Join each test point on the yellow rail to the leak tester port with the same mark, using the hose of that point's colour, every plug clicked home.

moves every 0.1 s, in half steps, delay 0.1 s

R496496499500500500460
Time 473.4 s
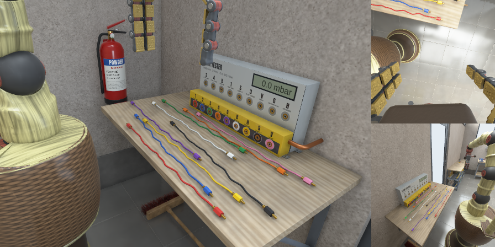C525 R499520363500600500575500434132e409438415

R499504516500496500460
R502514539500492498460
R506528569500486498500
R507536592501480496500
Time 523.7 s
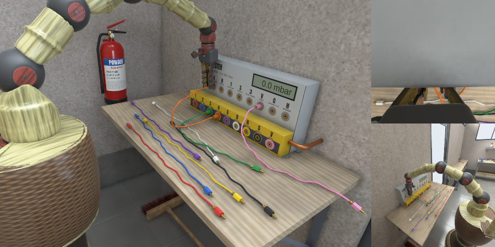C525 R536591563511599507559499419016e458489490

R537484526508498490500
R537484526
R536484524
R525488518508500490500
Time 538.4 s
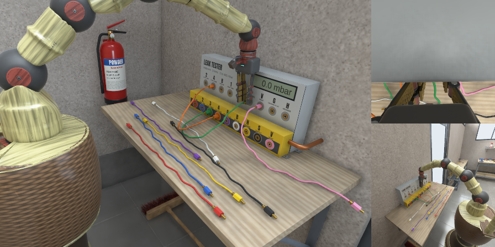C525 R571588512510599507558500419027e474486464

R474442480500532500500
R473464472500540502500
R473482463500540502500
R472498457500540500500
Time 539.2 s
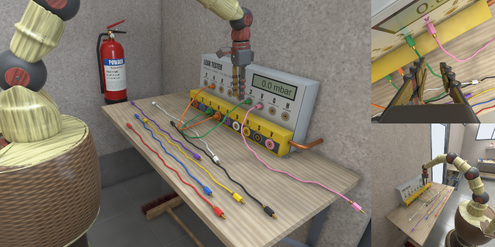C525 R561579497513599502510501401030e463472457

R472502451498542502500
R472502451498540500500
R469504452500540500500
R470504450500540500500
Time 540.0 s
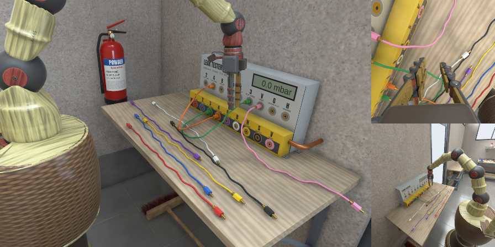C525 R551583477511599495453501412030e456465449

R473512455498540500500
R473514455500540500500
R475516456500540500500
R475518456500540500500
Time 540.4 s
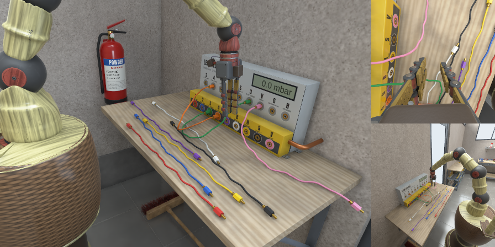C525 R546586468509599492430501429030e454463446

R474522458500540500500
R474524458500540500500
R474524458498540502500
R476524458498540500500
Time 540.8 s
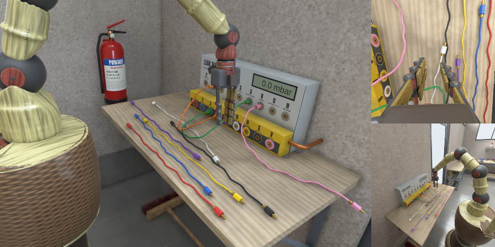C525 R541592459506599490413500452030e454463443

R476526460500540500500
R479522465500534500500
R485514474500526500500
R491506486500514500500
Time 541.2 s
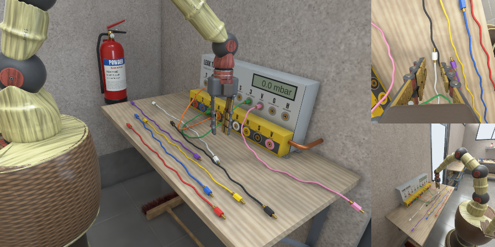C525 R537597451503599489403500476030e455464440

hold
hold
hold
hold
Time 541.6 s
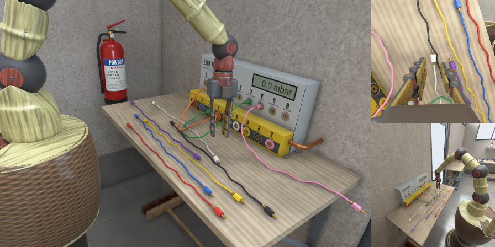C525 R537598450502599489402500480030e455464440

R497518493502498500493
R501540488506496501500
R502568480510494502500
R507578475512492503500
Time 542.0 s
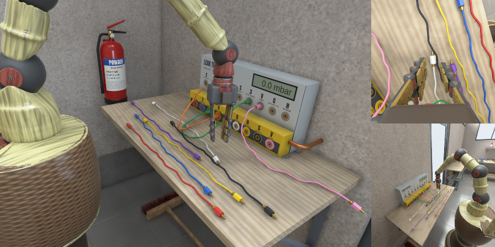C525 R537604448502600491402500478027e457466439

R503582478512492503500
R501570486508494500500
R497556495
R496540501
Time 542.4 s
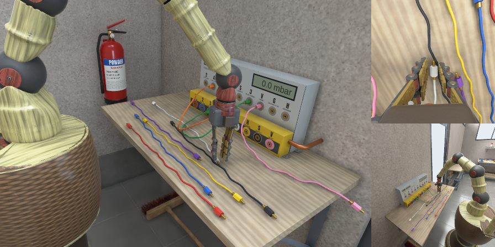C525 R539621445500600498404499473023e466475436

R493518515495500497500
R490504527491500496500
R488504536487500495500
R488502536489500496500
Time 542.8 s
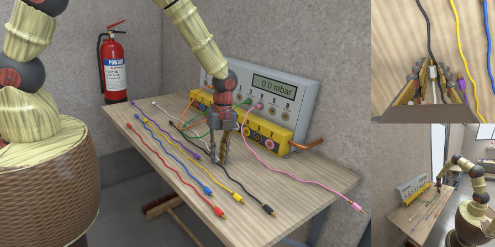C525 R538623448502600494404500473023e468477439

R488502526492500498500
hold
hold
hold
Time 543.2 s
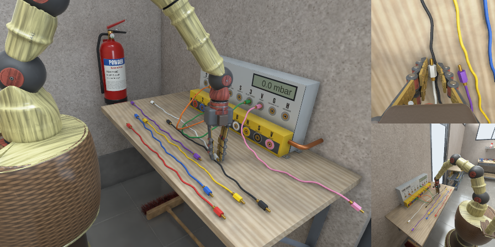C525 R537624452503599488404500473023e466478443

R494500511
R491500523
R488500528
R488502526
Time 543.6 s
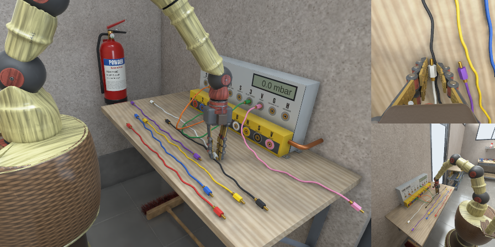C525 R536624454503599489404500473022e466478444

R490500516
R494500507
hold
R496500501
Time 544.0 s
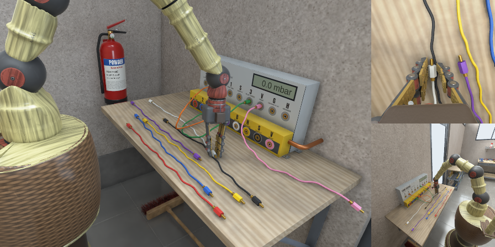C525 R535624457503599489404500473022e466478446

hold
hold
hold
R496500501500502500477
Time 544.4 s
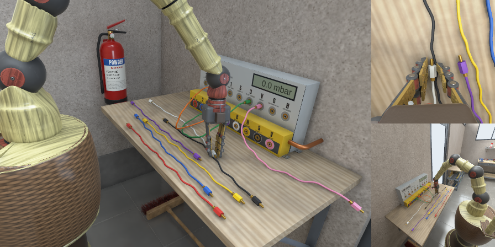C525 R535624457503599489404500473022e466478446

hold
hold
Re513494505
hold
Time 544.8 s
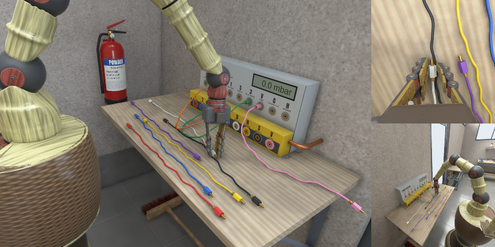C525 R535624457503599488404500474022e466478446

hold
R492504500
hold
hold
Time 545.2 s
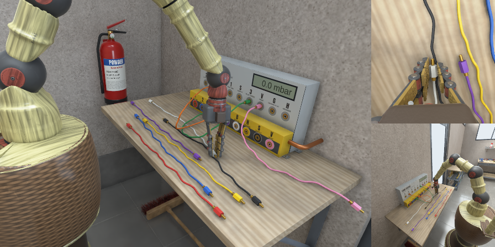C525 R536623457503599489404500474017e466477446

hold
hold
hold
R500488500
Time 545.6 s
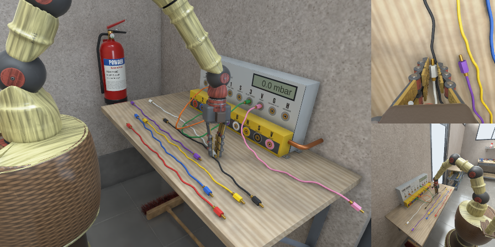C525 R536623457503599489404500474016e466477446

R511476498
R542478497
R560490495
R550512495
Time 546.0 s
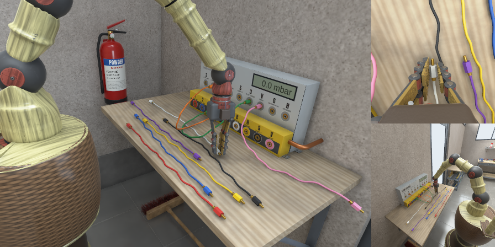C525 R541620457503599489404499474016e467477446

R523522497500498498510
R502514498
hold
R496502499
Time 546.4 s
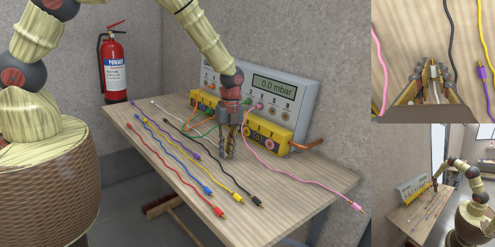C525 R546624456502599489404499473018e472482446

hold
hold
R496498501
R494498509
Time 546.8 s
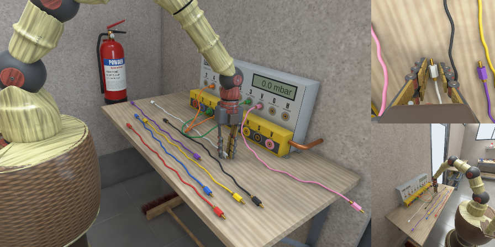C525 R547624456503599489404500473026e472482446

R494498519
R494498525498498500500
R495498523
R495500513500498500500
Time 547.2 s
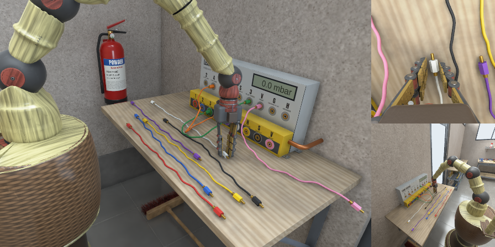C525 R546624460503599488404500472026e472482447

hold
hold
R495498505
R494498509
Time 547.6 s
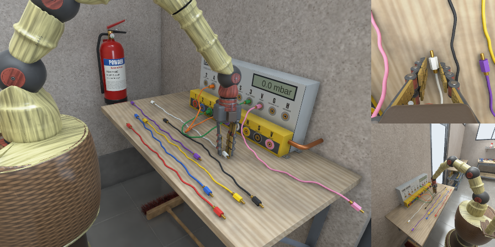C525 R546624461504599489404500472026e471482448

R494500507500500500474
hold
hold
hold
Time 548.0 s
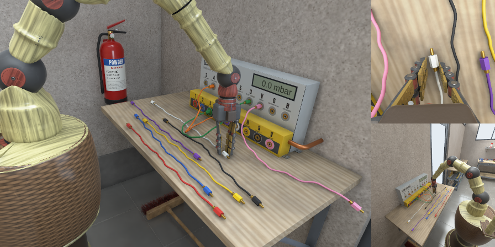C525 R546624462504599489404501472026e471482449

hold
R494498499
hold
hold
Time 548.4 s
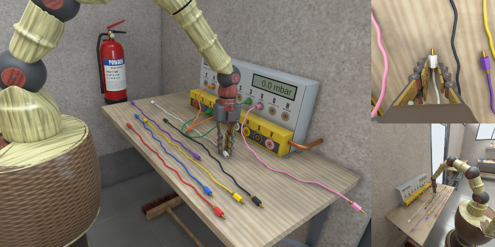C525 R546624462504599489404501472017e471482449

hold
hold
hold
hold
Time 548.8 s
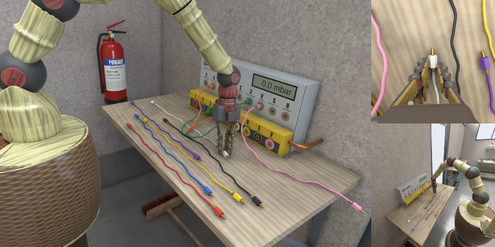C525 R546624462504599489404500472016e471482449

hold
hold
R496478501500494500500
R495458503500486500500
R496450507500474500500
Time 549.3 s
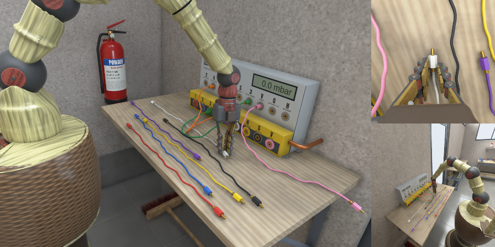C525 R545623462503599489404500471016e471481448

R494462511500466500500
R493474513500462500500
R494480511500460500500
R496480511500460500500
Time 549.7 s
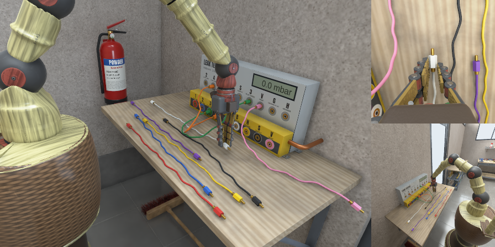C525 R545616464506599490413500450016e467476448

R496480511500460500500
R496482511500460500500
R496484511500460500500
R497484514500462500500
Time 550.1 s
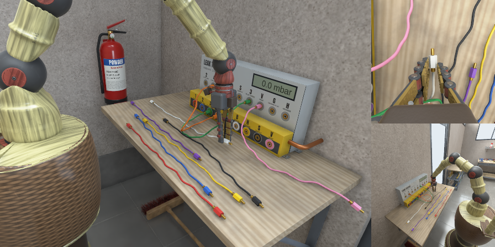C525 R544613466509599492431500428016e464474448

R499484514500462500500
R501486515500460500500
R501488515500460500500
R501490515500460500500
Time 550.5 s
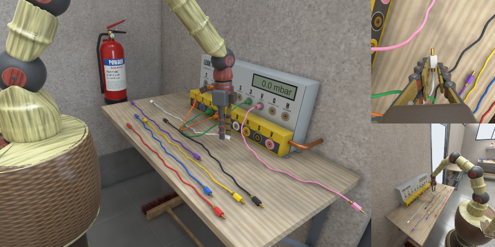C525 R544610469511599494454500411016e463472449

R501488515502460500500
R503488515502460500500
R503490515500462500500
R505492515500462500500
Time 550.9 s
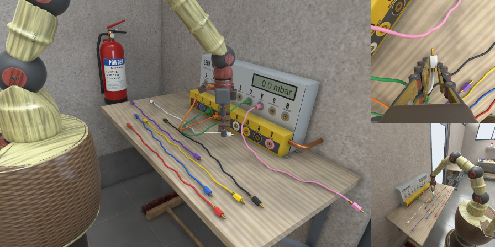C525 R545609473511599498481500402016e462471449

R506492518500460500500
R508490518500460500500
R508492520500460500500
R509494523500460498500
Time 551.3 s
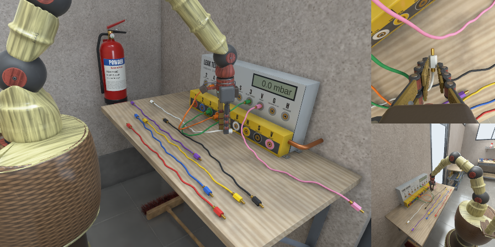C525 R547608476511599501510500400016e463472450

R513496527502460498500
R518498532502460500500
R520502539500462500500
R522508550500464500500
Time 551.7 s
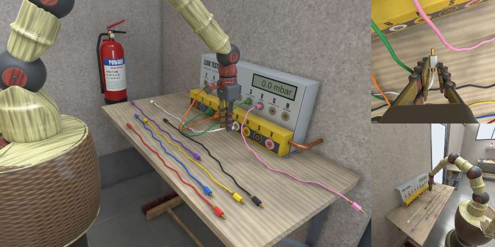C525 R550608482511599505537500407016e465474451

R518516559500468498500
R510526559500480498500
R500532555
R494532546
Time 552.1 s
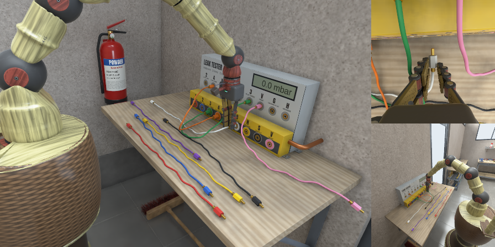C525 R555612493509599506556500417016e469481457

R491526531
R492514517
hold
hold
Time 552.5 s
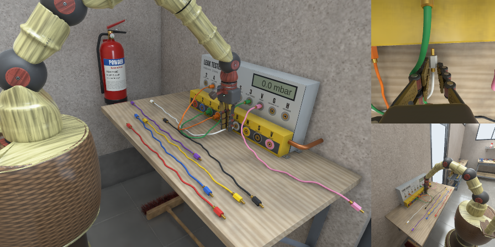C525 R554618500510599506557500418016e471485461

hold
R503496503500496502500
R509494506
R513494507500496500500
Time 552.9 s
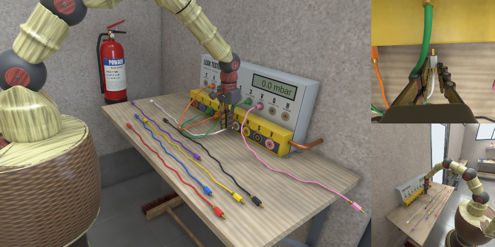C525 R554618500509599507557500418016e471485461

R512494509
R512494509
R512494511
R514494511
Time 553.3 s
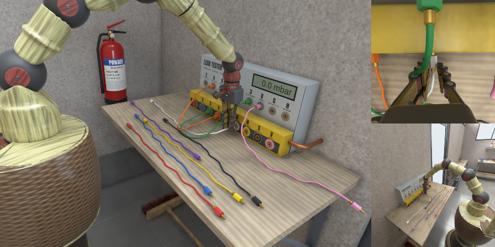C525 R556618502508599507559500419016e473487462

hold
hold
hold
R510492508503500497500
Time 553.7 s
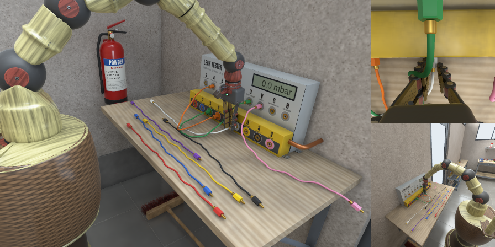C525 R558617503509599507559500419016e473488463

R518490512
R525488518503500495500
R530486521504500493500
R535484526506500489500
